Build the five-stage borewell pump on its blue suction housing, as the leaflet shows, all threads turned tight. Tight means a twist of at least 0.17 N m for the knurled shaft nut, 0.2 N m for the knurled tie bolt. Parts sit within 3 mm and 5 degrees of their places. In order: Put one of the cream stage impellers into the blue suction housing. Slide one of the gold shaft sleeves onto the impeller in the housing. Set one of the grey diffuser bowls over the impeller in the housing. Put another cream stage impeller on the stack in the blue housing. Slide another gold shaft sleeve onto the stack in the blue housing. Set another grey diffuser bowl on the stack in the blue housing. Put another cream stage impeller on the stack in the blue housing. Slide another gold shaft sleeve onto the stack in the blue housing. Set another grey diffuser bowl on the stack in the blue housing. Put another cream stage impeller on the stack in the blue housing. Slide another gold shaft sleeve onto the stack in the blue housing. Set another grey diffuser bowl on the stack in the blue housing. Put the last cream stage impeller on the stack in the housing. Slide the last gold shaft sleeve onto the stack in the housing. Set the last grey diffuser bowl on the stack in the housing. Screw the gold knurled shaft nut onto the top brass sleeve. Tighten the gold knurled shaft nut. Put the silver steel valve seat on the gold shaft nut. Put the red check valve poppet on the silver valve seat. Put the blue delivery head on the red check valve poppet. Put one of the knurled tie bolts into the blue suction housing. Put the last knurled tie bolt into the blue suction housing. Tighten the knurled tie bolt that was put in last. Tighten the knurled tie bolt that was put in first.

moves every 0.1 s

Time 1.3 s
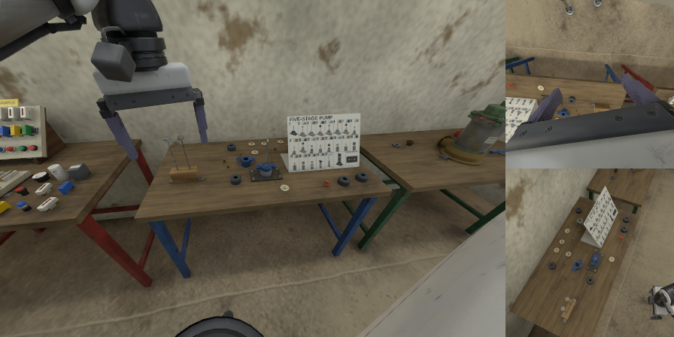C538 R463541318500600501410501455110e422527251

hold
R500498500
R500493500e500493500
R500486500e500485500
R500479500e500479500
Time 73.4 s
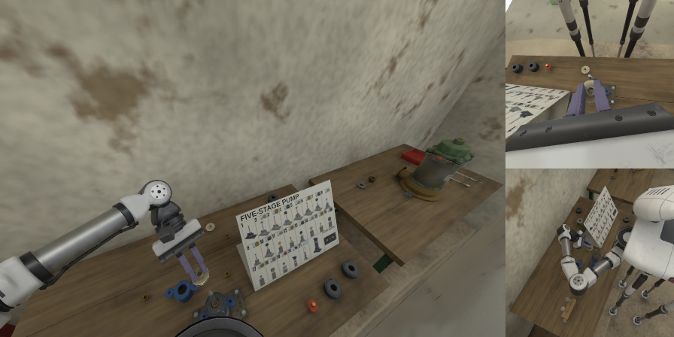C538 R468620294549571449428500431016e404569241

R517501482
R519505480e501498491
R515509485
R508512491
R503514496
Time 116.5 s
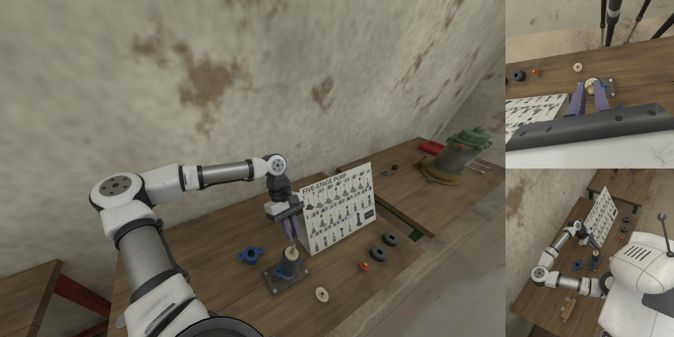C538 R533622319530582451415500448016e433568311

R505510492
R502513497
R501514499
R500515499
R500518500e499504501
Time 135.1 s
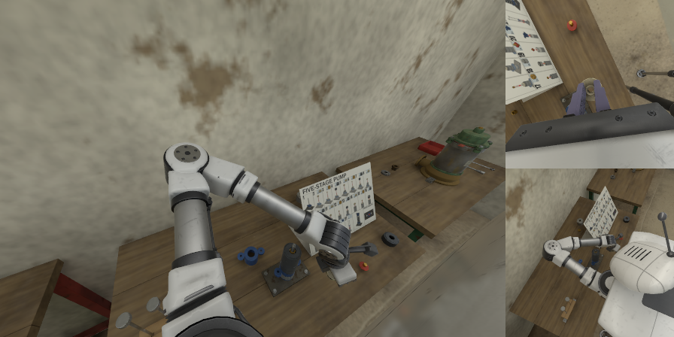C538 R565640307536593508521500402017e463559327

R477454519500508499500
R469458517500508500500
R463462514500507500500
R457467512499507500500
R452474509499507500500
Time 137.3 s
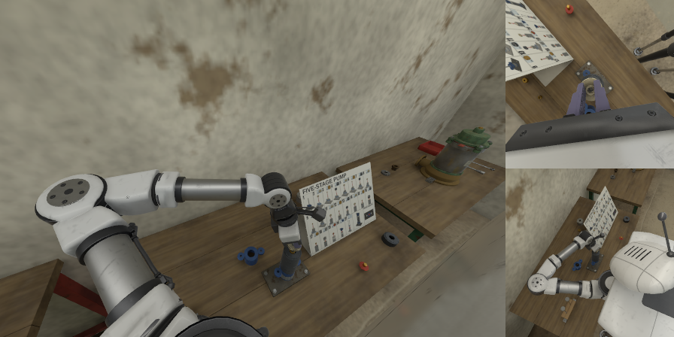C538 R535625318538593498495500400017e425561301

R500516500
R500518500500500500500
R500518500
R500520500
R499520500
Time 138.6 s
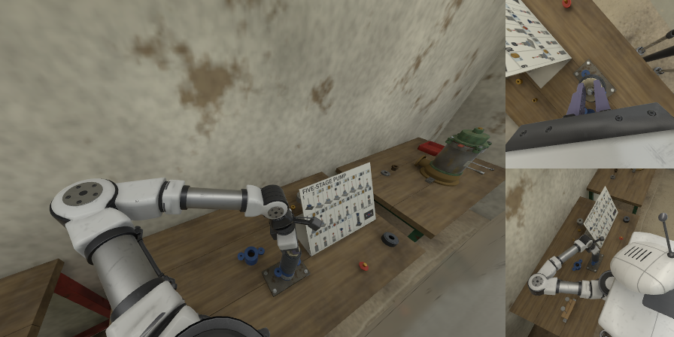C538 R535634319538592499495501400017e425565303

hold
hold
hold
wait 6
R500511500
R500507500
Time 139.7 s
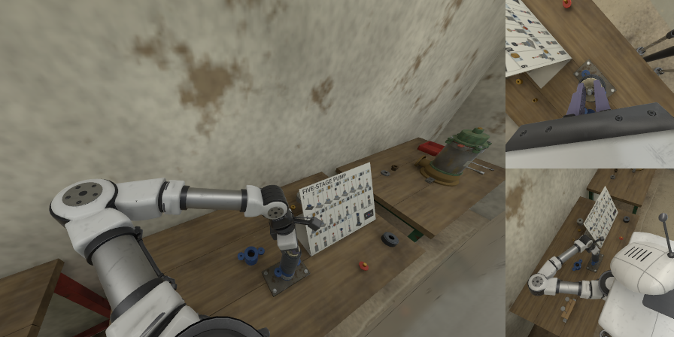C538 R535634319538592499495501400017e425565303

R500503500
R500501500499500501515
R500500500
hold
hold
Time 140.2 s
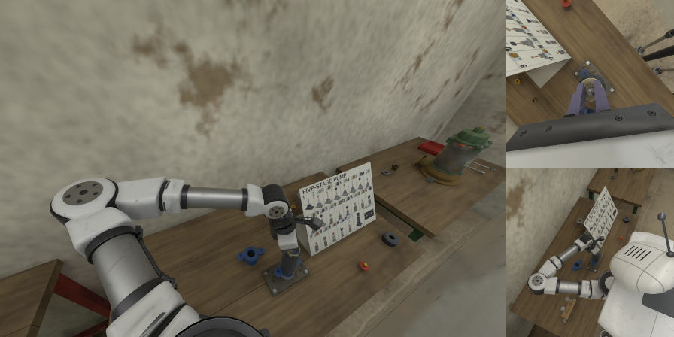C538 R535633319538593498495500400017e425564302

hold
hold
hold
hold
R489492501e488502488
R477486504500501499500
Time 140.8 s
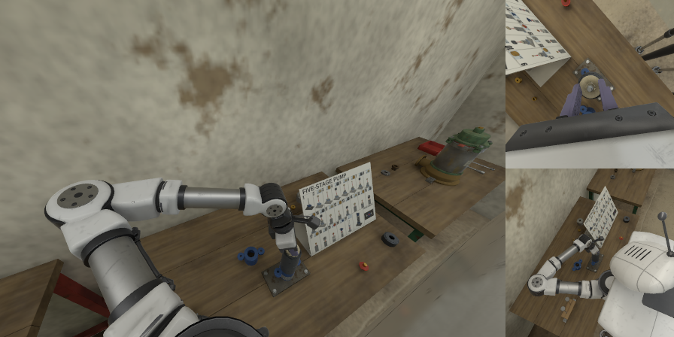C538 R532632319537593498495500400032e424565301

R468490517500502498500
R467501531500503496500
R476513543499503495500
R489523548499503495503
R499529549500502496500
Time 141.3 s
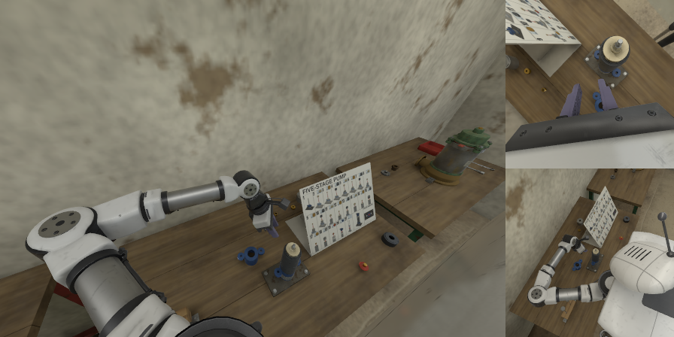C538 R521636337544589495490500401032e417575293

R504531549500502496500
R506532549500501496500
R508533548500501496500
R509534547500501497500
R510534546500501497500
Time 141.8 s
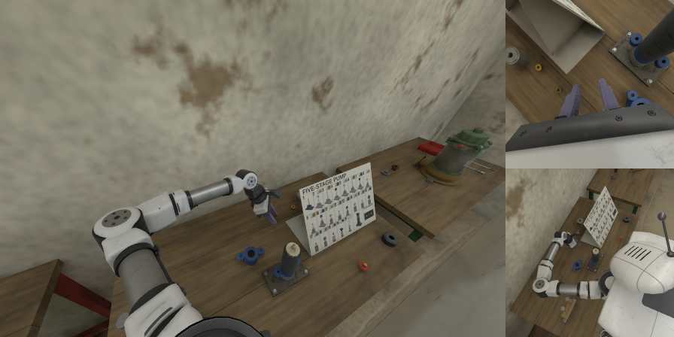C538 R524652362550586493487499401035e426590305

R511535546500500497500
R512535546500500496500
R513535545500500496500
R513534542501501497500
R513528533501501498500
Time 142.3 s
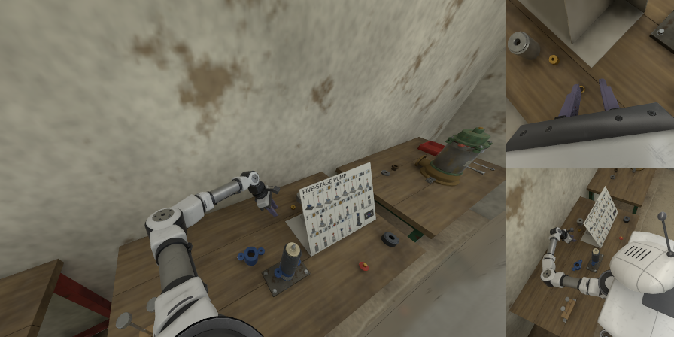C538 R529668382555583491486499401035e442603316

R512520522501500498500
R508510511
R503503504
hold
R500499500500500500500
hold
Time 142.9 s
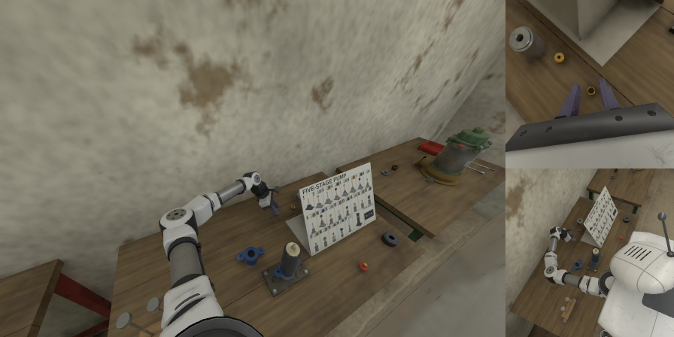C538 R532674388557582492486500401035e448607319

hold
hold
R501508501
R501516502
R501519501
R500515501
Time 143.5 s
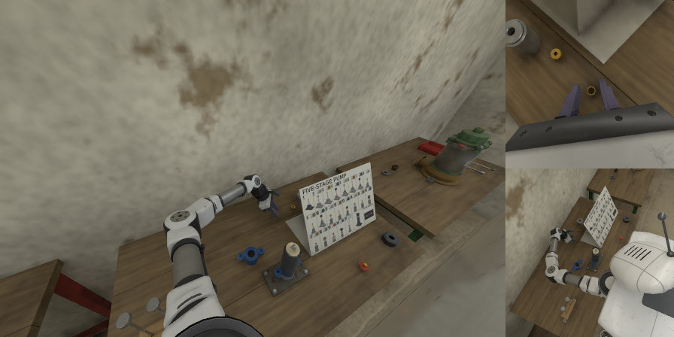C538 R532679388557582492486500401035e450610319

R499509500
hold
hold
R500500500500500500465
hold
hold
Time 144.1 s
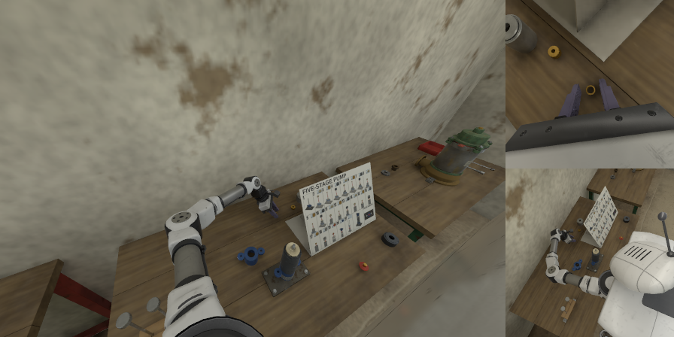C538 R532681388557582492486500401031e451611319

hold
hold
hold
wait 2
R500488497
R500475491
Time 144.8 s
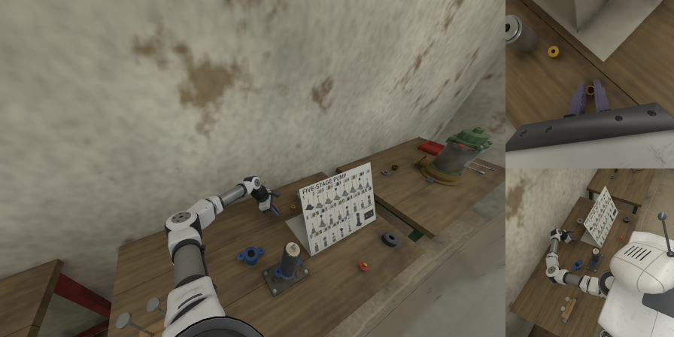C538 R532679388557582492486500401016e450610319

R498465478
R498464465
R497464458
R497464456
R497463456
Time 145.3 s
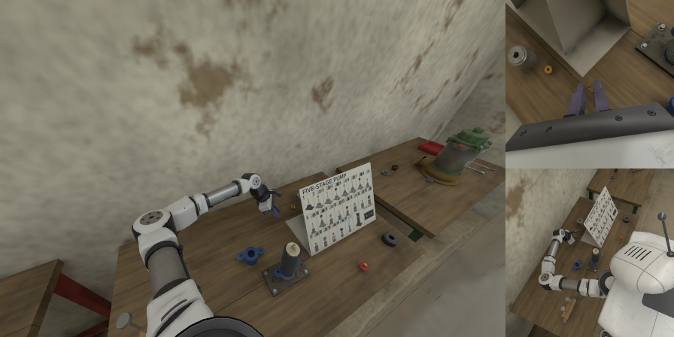C538 R531661371556582492486501401016e435600312

R496463455
R495464455
R495464456
R495464456
R495463456
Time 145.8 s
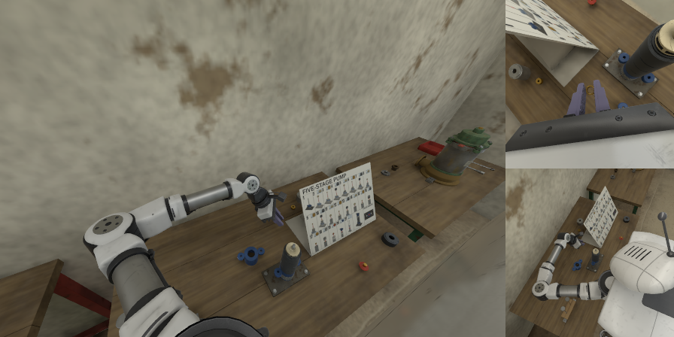C538 R529643349556582492486501401016e422590300

R494464456
R495464457
R497465456
R500468457
R503477464
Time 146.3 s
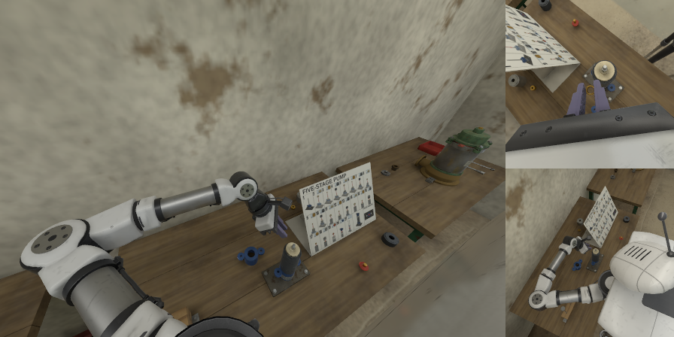C538 R527626326556582492486500401016e414579288

R505486474
R505494487
R502498496
hold
hold
hold
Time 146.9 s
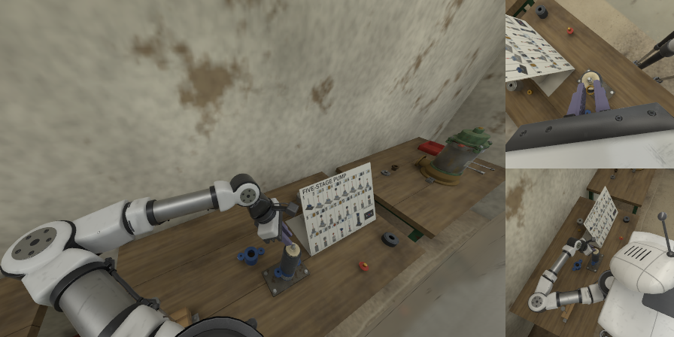C538 R528622319556582492485500401016e413577286

hold
hold
R510501499
R518502498
R518506498
R511509499
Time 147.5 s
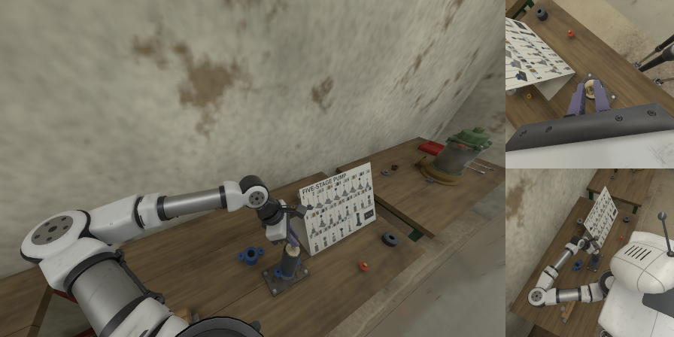C538 R534624319556582491485500401016e416576292

R504511499
R501512499
R500512500
R500511500
R500509500
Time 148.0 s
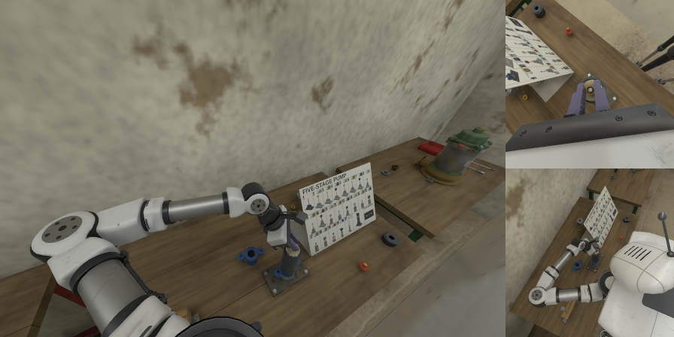C538 R535629319557582492485500401016e416578293

R500508500
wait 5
R500500500
hold
hold
hold
R500500500500500500516
hold
hold
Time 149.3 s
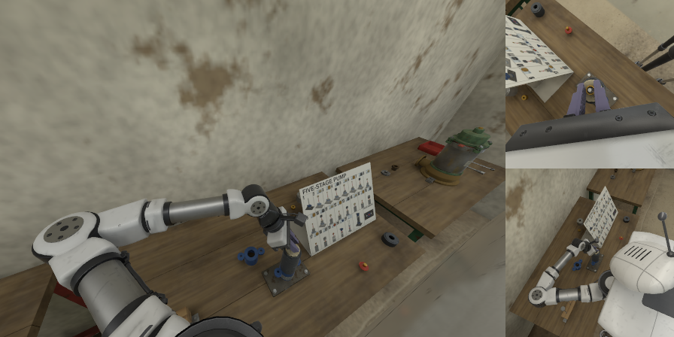C538 R535630319557582492485500401016e416579293

hold
hold
hold
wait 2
R505494500500499500500
R513490500500498500500
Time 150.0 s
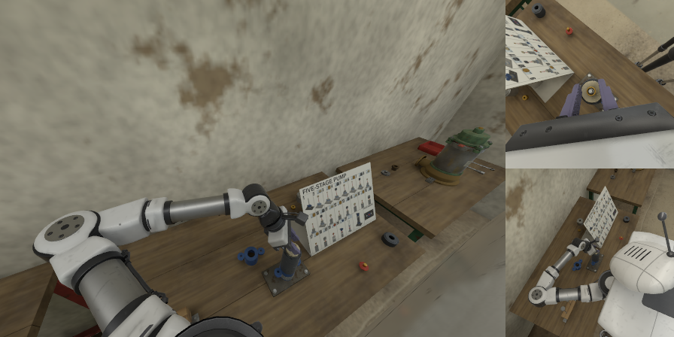C538 R536629319557582492486500401032e417578293

R530495501500495500500
R545505503500492500500
R554512506500490500500
R554514509500489500500
R553516511501488500500
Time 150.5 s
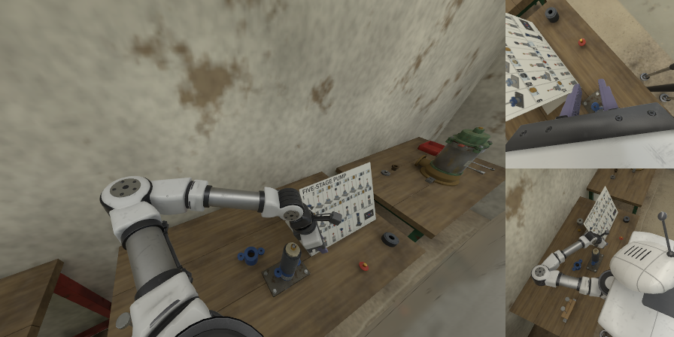C538 R559633321557582500501499400032e434572313

R553517513501488500540
R553518514501488499540
R552518514500488499540
R551519515500488500540
R552518516501488500529
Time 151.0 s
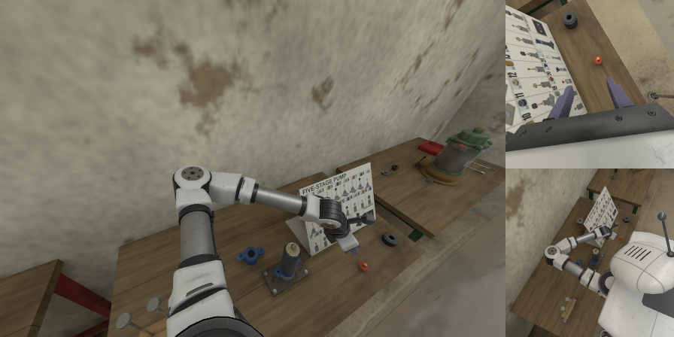C538 R584641328556582510519499402061e462577330

R551519517501489500500
R551519517501489500500
R550519517500489500500
R551518517500489500500
R550518519501489500500
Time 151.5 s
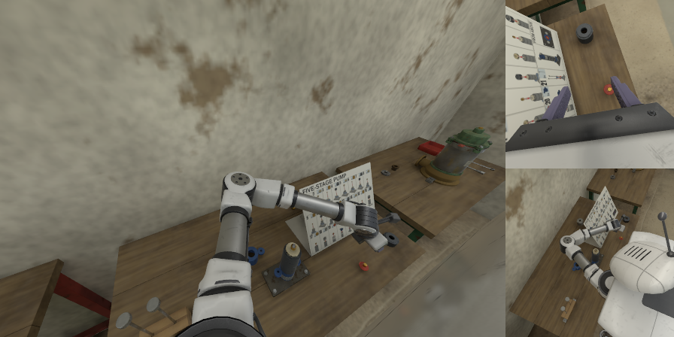C538 R612651337553582522539499408075e490587335

R550519519501489500500
R550519519501489499500e553512493
R550519519501489499500e555512489
R549518521501489500500
R548520521500489500500
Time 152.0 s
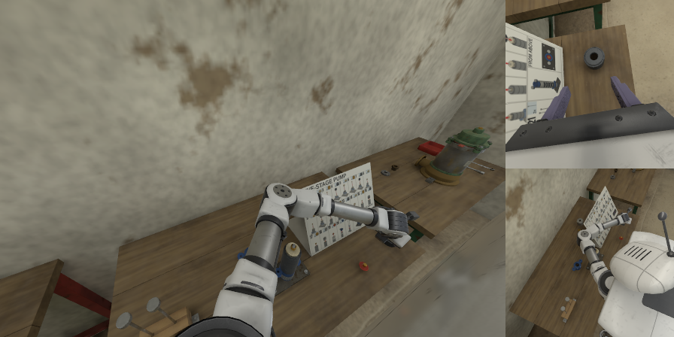C538 R638660347547582532556500417075e518594331

R547520521500490500500
R545520520501491500500
R535517517501492500500
R524514512501494500500
R512507508
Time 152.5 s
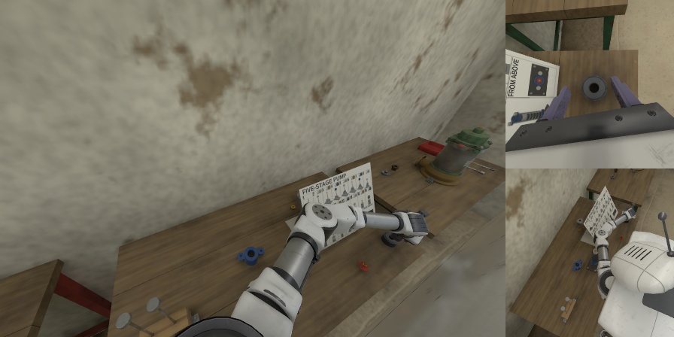C538 R656669354543582538566500425075e542600319

hold
R499501502
hold
hold
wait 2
R501507499
